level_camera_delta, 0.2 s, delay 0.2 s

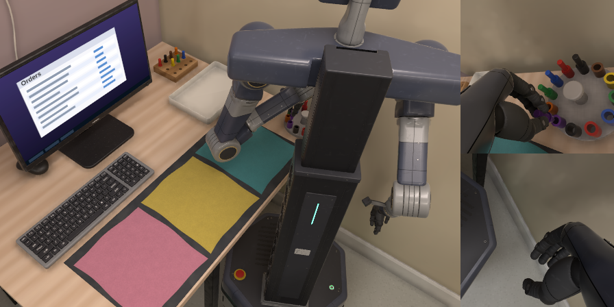R 588 1340 855, -4 96 -29, 12 30 95, 30, tips 15 24 125, 21 69 125, 4 69 125, -12 70 122, -28 72 109. L 266 1029 1131, -1 100 3, 3 3 -100, 3, tips 16 -38 125, 24 -54 125, 6 -56 125, -10 -43 56, -22 -42 51. Base. Camera 1843, 3 74 67, 100 -4 0

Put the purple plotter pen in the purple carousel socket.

R500500500500500500499t500500500i500500500m500500501r500501500l501500500 L500502501500500501497t501488496i498506498m500506497r500501500l501501500 B500500500
